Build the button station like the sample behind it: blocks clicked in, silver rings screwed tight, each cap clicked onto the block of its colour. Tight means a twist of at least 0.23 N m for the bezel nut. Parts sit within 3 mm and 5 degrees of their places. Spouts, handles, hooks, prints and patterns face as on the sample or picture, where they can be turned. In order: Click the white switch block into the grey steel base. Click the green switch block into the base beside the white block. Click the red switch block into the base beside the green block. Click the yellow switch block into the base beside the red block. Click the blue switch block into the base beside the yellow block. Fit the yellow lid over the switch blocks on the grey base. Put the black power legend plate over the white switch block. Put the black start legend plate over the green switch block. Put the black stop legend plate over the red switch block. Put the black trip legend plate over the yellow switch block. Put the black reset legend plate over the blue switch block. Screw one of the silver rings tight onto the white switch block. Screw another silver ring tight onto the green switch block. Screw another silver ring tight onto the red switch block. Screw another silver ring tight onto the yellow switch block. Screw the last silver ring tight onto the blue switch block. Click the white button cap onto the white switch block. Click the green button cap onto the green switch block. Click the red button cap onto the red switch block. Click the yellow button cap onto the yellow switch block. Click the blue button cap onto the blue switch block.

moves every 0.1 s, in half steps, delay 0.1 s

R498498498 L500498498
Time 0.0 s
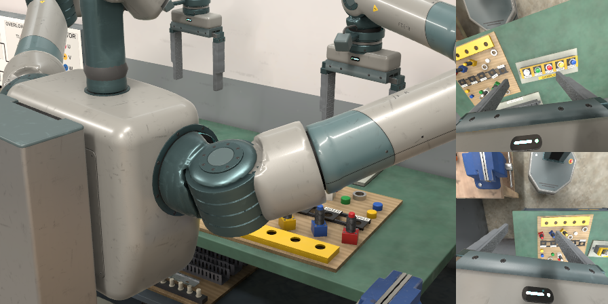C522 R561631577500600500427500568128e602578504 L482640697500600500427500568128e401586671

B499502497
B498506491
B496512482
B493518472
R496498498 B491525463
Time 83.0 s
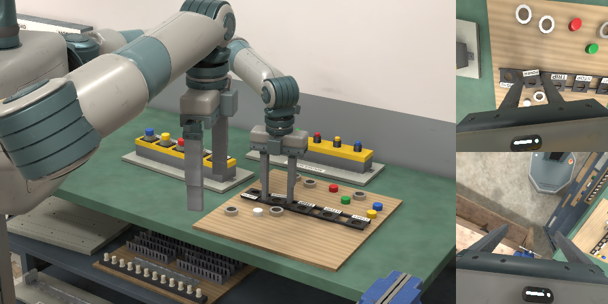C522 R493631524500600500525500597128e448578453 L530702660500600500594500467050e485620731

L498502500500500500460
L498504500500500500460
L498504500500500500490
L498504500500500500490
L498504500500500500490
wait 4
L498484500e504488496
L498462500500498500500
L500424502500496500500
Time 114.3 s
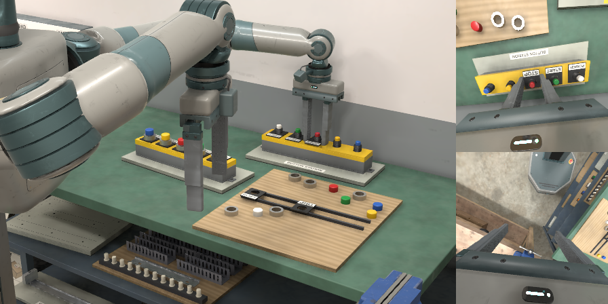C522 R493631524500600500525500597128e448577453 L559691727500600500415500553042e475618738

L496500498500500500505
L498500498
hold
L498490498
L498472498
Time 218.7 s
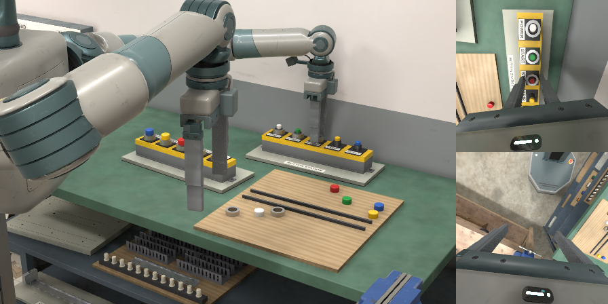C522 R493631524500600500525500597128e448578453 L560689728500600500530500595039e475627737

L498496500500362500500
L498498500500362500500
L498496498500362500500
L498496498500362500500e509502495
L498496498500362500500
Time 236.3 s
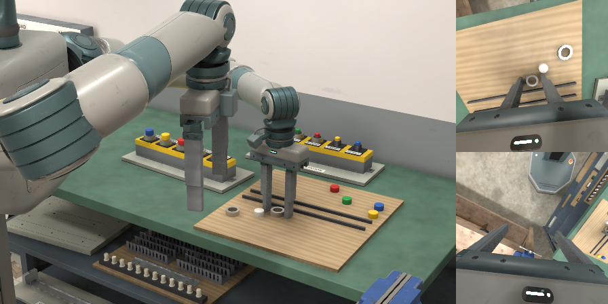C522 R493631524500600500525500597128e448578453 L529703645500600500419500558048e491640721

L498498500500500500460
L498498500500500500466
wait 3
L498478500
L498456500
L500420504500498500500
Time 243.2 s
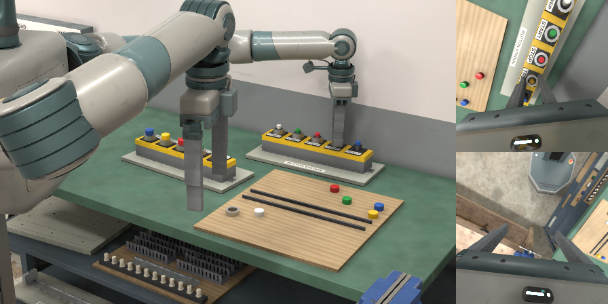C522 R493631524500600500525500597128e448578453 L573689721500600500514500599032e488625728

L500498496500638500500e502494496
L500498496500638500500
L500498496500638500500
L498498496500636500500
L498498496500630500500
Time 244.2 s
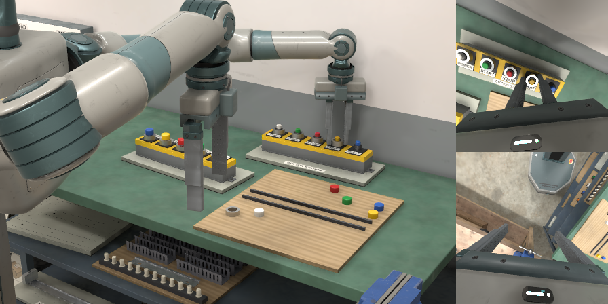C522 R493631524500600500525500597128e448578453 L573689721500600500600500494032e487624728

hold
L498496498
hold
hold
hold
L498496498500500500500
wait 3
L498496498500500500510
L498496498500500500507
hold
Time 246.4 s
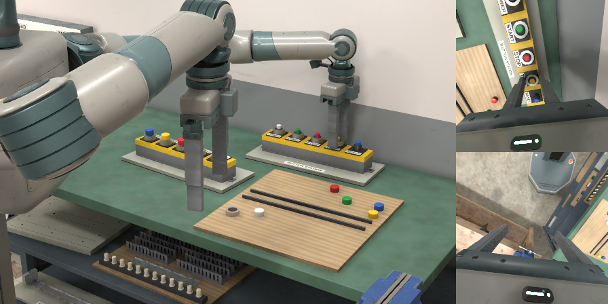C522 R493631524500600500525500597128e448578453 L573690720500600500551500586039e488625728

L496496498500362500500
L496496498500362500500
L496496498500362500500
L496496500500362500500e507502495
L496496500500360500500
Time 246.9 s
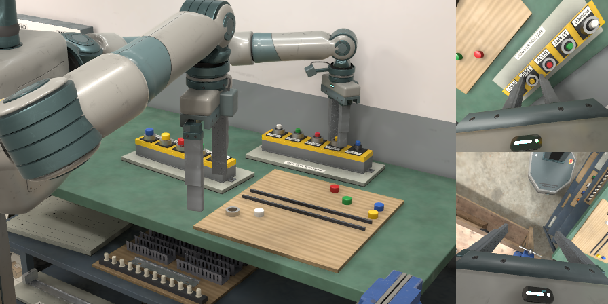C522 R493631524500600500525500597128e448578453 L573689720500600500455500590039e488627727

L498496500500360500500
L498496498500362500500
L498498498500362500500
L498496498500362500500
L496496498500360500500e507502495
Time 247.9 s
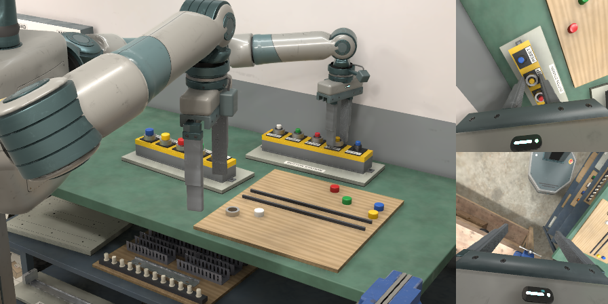C522 R493631524500600500525500597128e448578453 L573689720500600499427499432039e488628727

L498498498502496500461
hold
hold
hold
L496496498500510498500
L496496498500548498500
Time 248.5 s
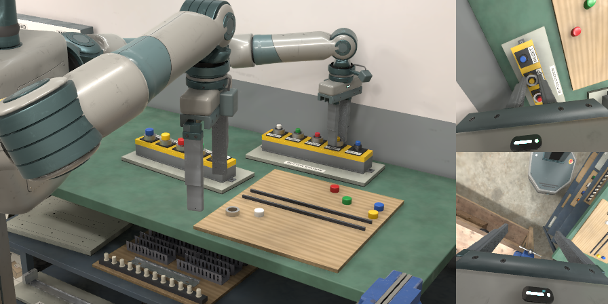C522 R493631524500600500525500597128e448578453 L573689721499600500429499429032e488628727

L496496498500590500500
L496496498500622500500
L496496498500636500500e504492496
L496496498500638500500
L496496498500640500500
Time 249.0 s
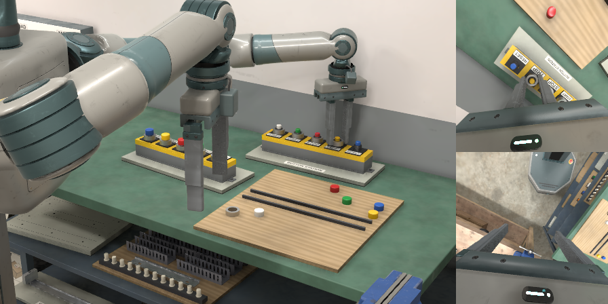C522 R493631524500600500525500597128e448578453 L573689721499600500402499481032e488628727

L496496498500640500500
L496496498500640500500
L496496498500640500500
L496496498500640500500e506494497
L496496498500640500500
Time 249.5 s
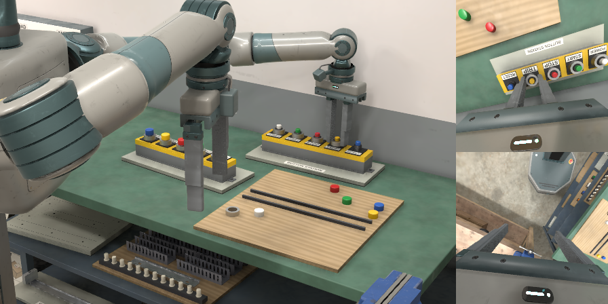C522 R493631524500600500525500597128e448578453 L573689721500600500431499572032e488627727

L496496498500640500500
L496496498500638500500
L496496498500638500500
L496496498500638500500e506494497
L496496498500638500500
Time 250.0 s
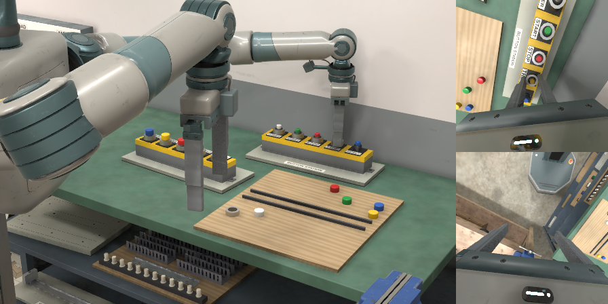C522 R493631524500600500525500597128e448578453 L573689721500600501523499597032e487626728

L496496498500638500500
L496496498500640502500
L496496498500640502500
L496496498500630500500
L496496498500590500500
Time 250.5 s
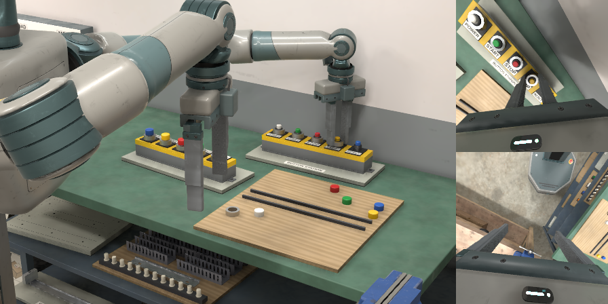C522 R493631524500600500525500597128e448578453 L573689721500600500594499533032e487625728

hold
hold
hold
hold
L496496498500500500510
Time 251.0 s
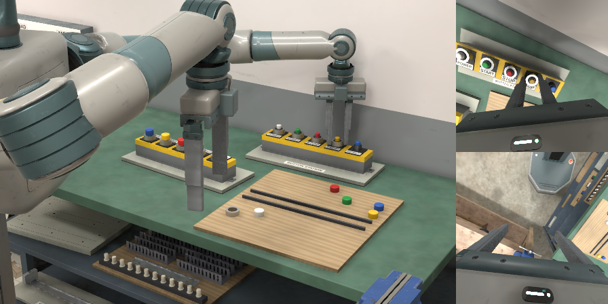C522 R493631524500600500525500597128e448578453 L573689721501600500600499494032e487625728

L496496498500500500508
hold
hold
L498498500
L498498500500474500500e511498493
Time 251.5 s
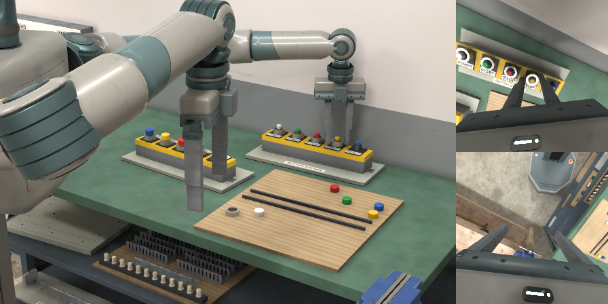C522 R493631524500600500525500597128e448578453 L573689720500600500600500494040e487625728

L498498500500430500500
L498496498500392500500
L498496498500370500500
L498496498500364500500e509500493
L496496500500362500500
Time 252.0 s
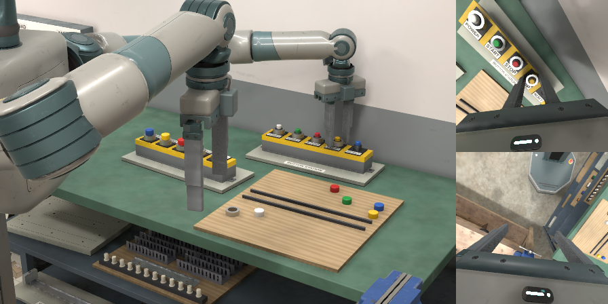C522 R493631524500600500525500597128e448578453 L573689720500600500586500551040e487625728

L496496500500362500500
L496496500500362500500
L498496498500360500500
L498496498500360500500
L498496498500362500500e507504493
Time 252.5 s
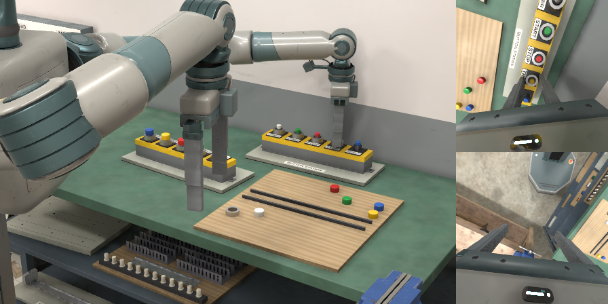C522 R493631524500600500525500597128e448578453 L573689721500600500503500600040e487626728

L496498498500362500500
L496496498500362500500
L496496498500362500500
L498496498500362500500e507504493
L498496498500360500500
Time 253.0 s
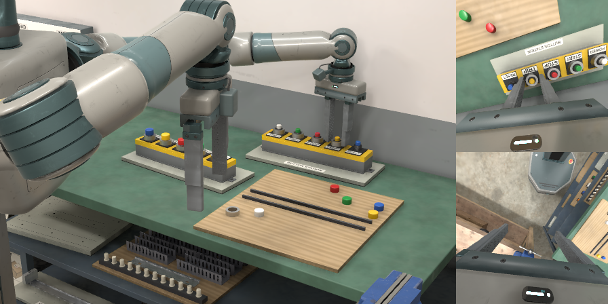C522 R493631524500600500525500597128e448578453 L573689720500600500413500549040e488627727

L498496498500360500500
L496496500500362500500
L496496500500362500500e502502496
L496496500500362500500
L498496500500388500500
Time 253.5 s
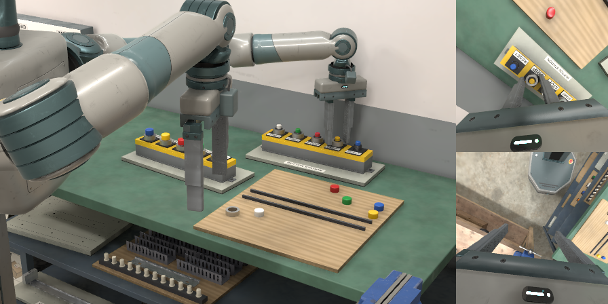C522 R493631524500600500525500597128e448578453 L573689721500600500412499453040e488628727

L498496498500432500500
hold
L496498498502492500460
hold
hold
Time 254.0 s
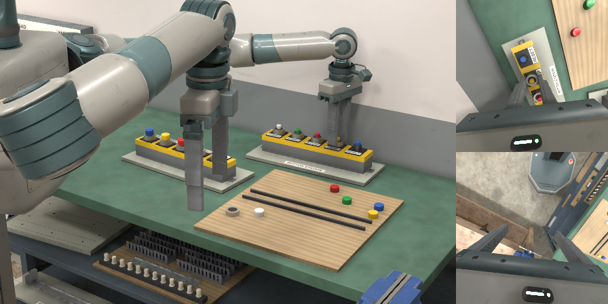C522 R493631524500600500525500597128e448578453 L573689720499600500429499429032e488628727

hold
hold
L496498500500528500500
L496498500500570500500
L496498500500610498500
L496498500500630498500
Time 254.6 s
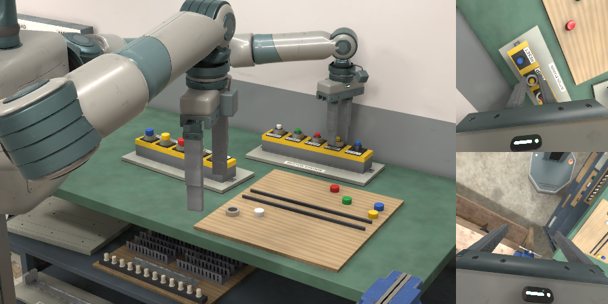C522 R493631524500600500525500597128e448578453 L573689720499600500411499454032e488628727

L496498500500636500500
L496498500500638500500e502490498
L496498500500638500500
L498498500500638500500
L498498500500638500500
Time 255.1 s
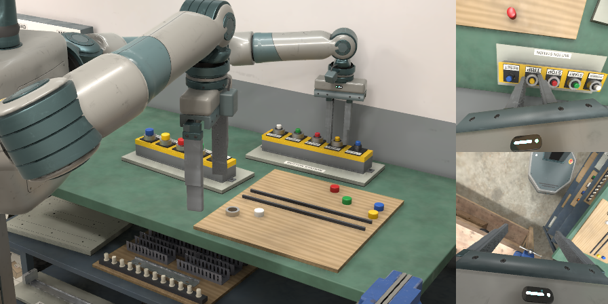C522 R493631524500600500525500597128e448578453 L573689720499600500408499540032e488627727

L498498498500640500500
L498498498500640500500
L498498498498640500500
L498498498498638500500e504496496
L498498498498638500500
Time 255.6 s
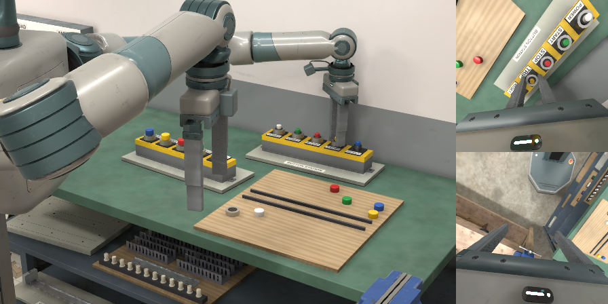C522 R493631524500600500525500597128e448578453 L573689721500600501484499599032e488626727

L498498498498638500500
L498498498498638500500
L498498498500638500500
L498498498500640500500e506492497
L498498498500640502500
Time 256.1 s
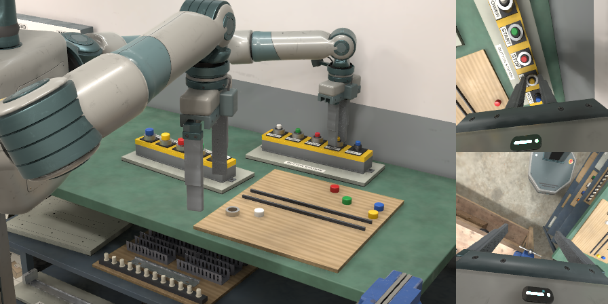C522 R493631524500600500525500597128e448578453 L573689721501600501574499568032e487626728

L496498498500638502500
L496498498500610502500
L496498498500568502500
hold
hold
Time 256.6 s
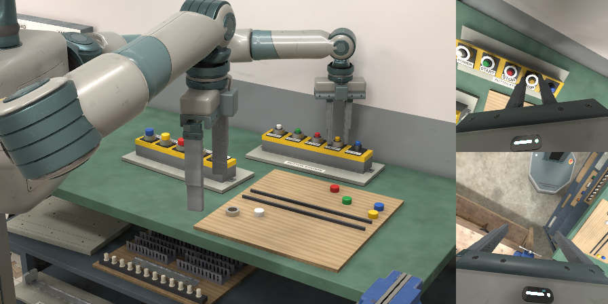C522 R493631524500600500525500597128e448578453 L573689721501600500600499496032e487625728

hold
hold
L496498498500500502510
L496498498500500502508
hold
hold
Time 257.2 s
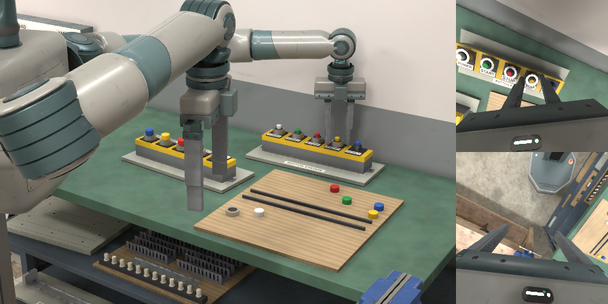C522 R493631524500600500525500597128e448578453 L573689720500600500600500494040e487625728

L498496500500490500500
L498496500500452500500
L498496498500408500500
L496496498500378500500
L496496498500366500500e504500496
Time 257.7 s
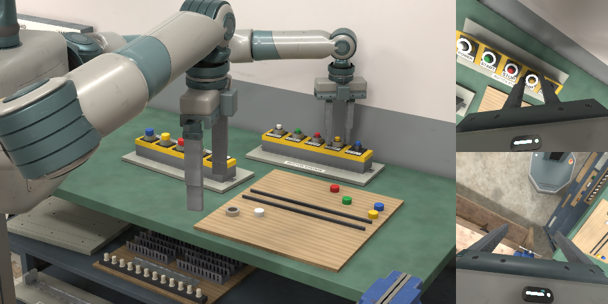C522 R493631524500600500525500597128e448578453 L573689721500600500599500516040e488625728

L496496498500362500500
L498496498500362500500
L498496500502362500500
L498498500502362500500
L496498498500362500500
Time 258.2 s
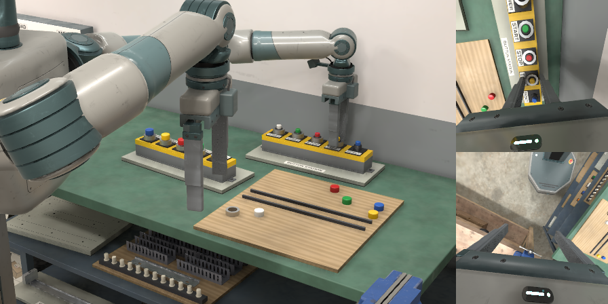C522 R493631524500600500525500597128e448578453 L573689721500600500533500594040e488626727

L496496498500360500500e505502494
L496496498500360500500
L498496500500360500500
L498496498500362500500
L498496498500362500500
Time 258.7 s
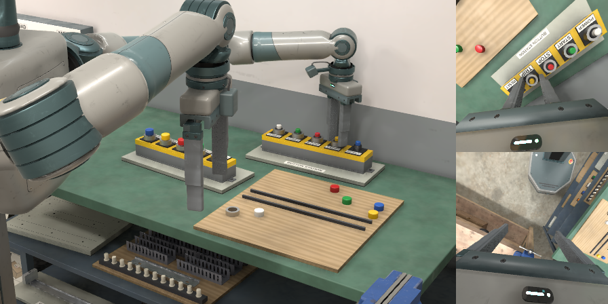C522 R493631524500600500525500597128e448578453 L573689721500600500438500579040e488626727

L496496498500362500500
L496498498500362500500e507502495
L496496498500362500500
L498496500500362500500
L498496500500360498500
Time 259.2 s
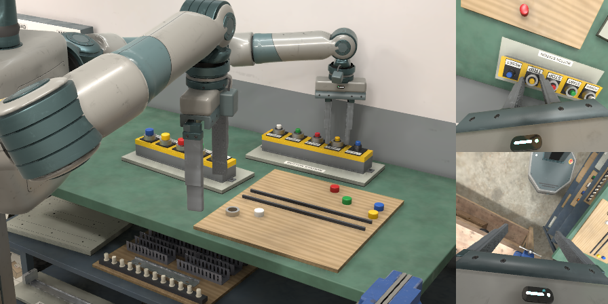C522 R493631524500600500525500597128e448578453 L573689720499600500400499501040e488627727

L498498498500370500500
L496498498502410500500
L496496498500452500500
hold
L498496500500496500460
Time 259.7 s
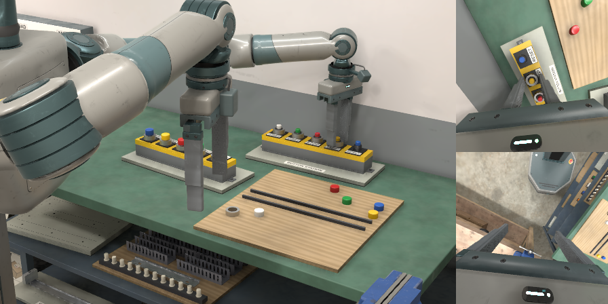C522 R493631524500600500525500597128e448578453 L573689720500600500428499430040e488629727

hold
hold
hold
L496496498500510500500
L496496498500546500500
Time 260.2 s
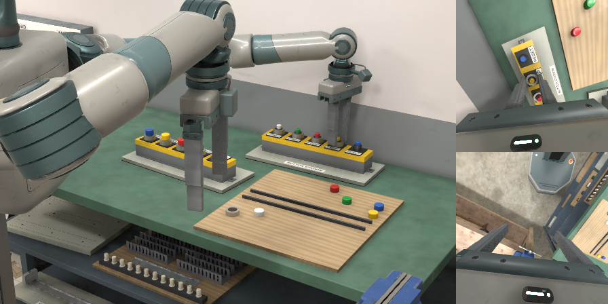C522 R493631524500600500525500597128e448578453 L573689721500600500429500429032e488629727

L496498498500584500500e502492498
L496498498500612500500
L496498498500624500500
L496498498500628500500
L496498498500628500500
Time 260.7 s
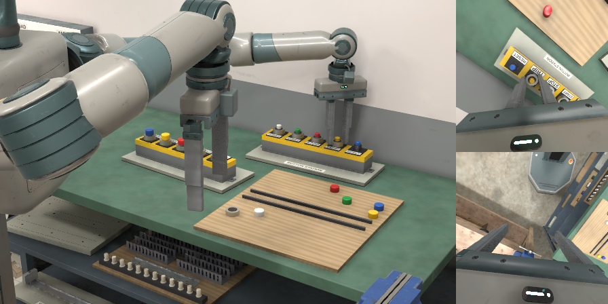C522 R493631524500600500525500597128e448578453 L573689721500600500401500486032e488627727

L496498498500628500500
L496498498500628500500
L496498498500630500500e506492497
L496498498500630500500
L496498498500630500500
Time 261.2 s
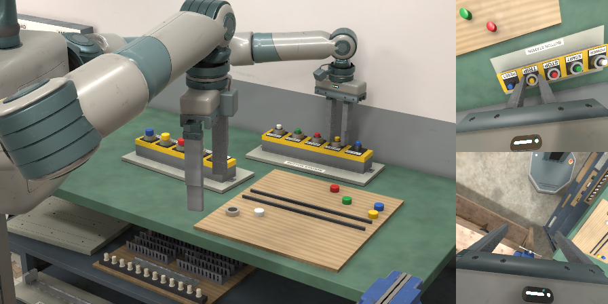C522 R493631524500600500525500597128e448578453 L573689721500600500429500571032e488627727

L496498498500628500500
L496498498500628500500
L496498498500628500500
L496498498500628500500
L496498498500628500500
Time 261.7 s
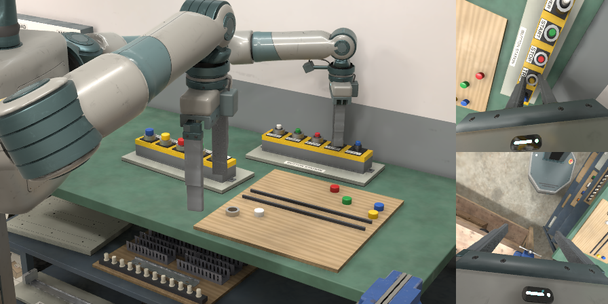C522 R493631524500600500525500597128e448578453 L573689721500600500514500599032e487626728

L496498498500628500500e506494497
L496498498500622500500
L496498498500598500500
L496498500500572500500
L496498500500554500500
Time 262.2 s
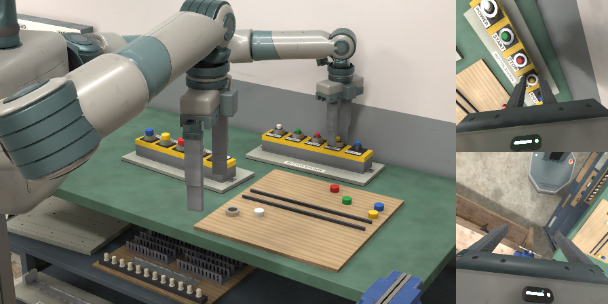C522 R493631524500600500525500597128e448578453 L573689720501600500583499556032e487625728

L496498500500546500500
L496498500500542500500
L496498498500538500500
L496498498500526500500
hold
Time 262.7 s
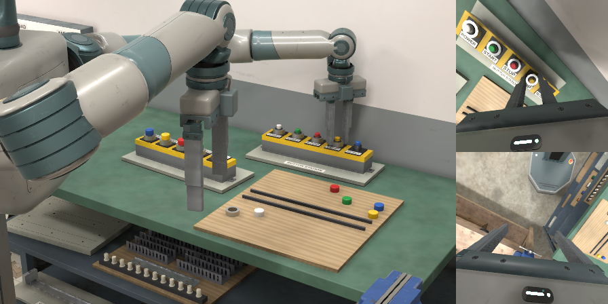C522 R493631524500600500525500597128e448578453 L573689720501600500596499528032e487625728

L496496498500508500500
hold
hold
L496496500500502500510
L496496500500502500509
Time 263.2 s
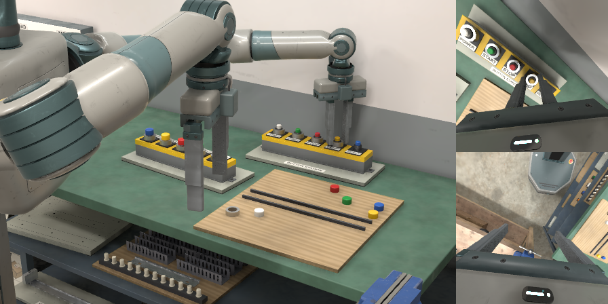C522 R493631524500600500525500597128e448578453 L573689720501600500597499525040e487625728

hold
L498486498
L498468498
L491444489500494500500
L478422478500484500500
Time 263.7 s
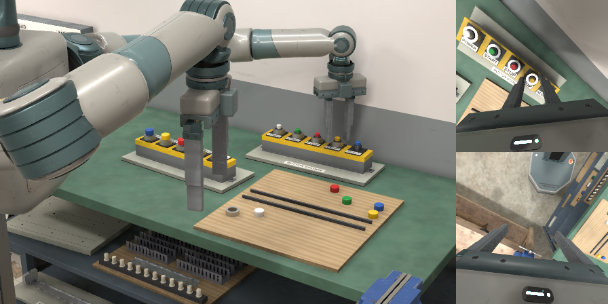C522 R493631524500600500525500597128e448578453 L573685720500600500597500525041e487624728

L461422462500472500500
L449440447500462500507e478478522
L441462438500454502500
L438478436500450502500
L436490434500450502500
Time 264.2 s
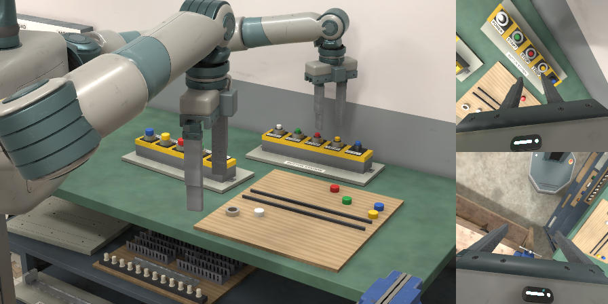C522 R493631524500600500525500597128e448578453 L564674712501600500589499546048e483620732

L436494434500450502500
L436498434498450502500
L436498434498450500500
L436498432498450500500
L436498434500450502500
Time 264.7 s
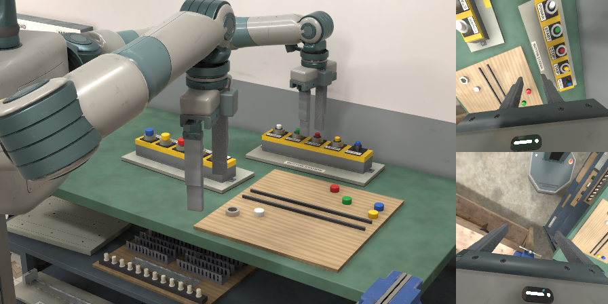C522 R493631524500600500525500597128e448578453 L552674698501600501567499574048e477620737

L436498434500450502500
L436498434498450502500
L436498434498450500500
L436498434498450500500
L436498434500450502500
